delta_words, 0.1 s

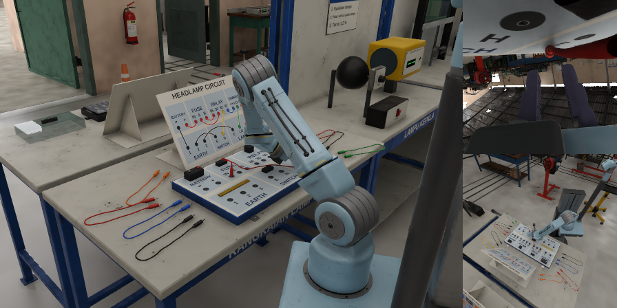R 237 629 1251, 78 60 19, -23 0 97, 23. Base. Camera 666, 0 43 90, 100 0 0

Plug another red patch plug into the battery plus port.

R right 16 down 9 away 7 cw 3 B500500500
